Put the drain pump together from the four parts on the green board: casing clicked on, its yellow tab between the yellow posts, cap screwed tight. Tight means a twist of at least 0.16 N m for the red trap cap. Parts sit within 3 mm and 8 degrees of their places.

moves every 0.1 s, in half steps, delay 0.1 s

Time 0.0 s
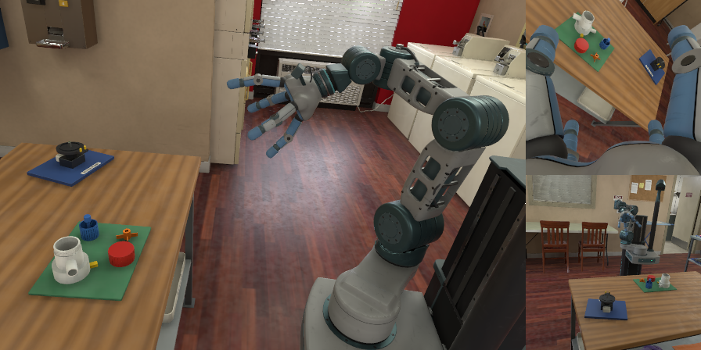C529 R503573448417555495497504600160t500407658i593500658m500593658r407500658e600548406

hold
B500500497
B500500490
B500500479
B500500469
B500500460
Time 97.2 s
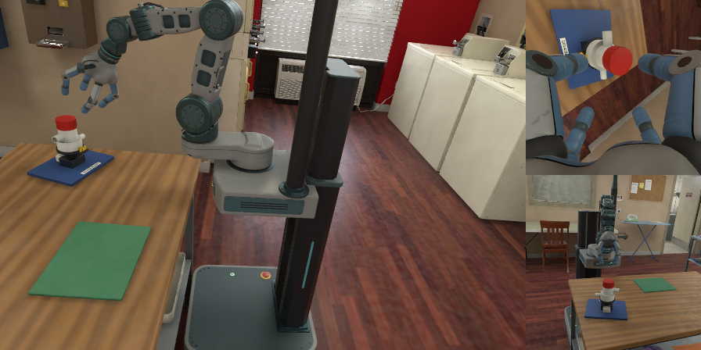C529 R372598527445583509464466587089t500446658i554500657m500554657r446500657e476528506

hold
hold
hold
hold
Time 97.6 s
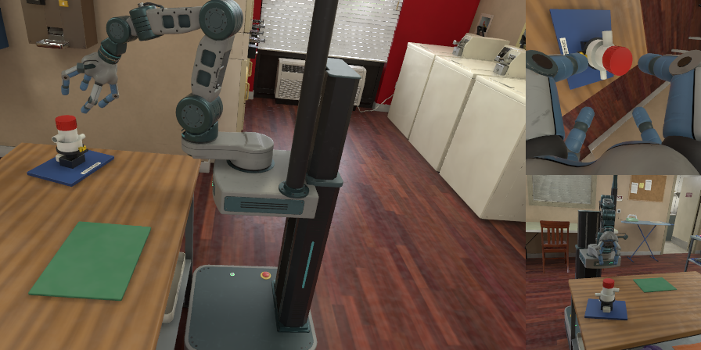C529 R372598527445583509464466587089t500446658i554500657m500554657r446500657e476528506

done
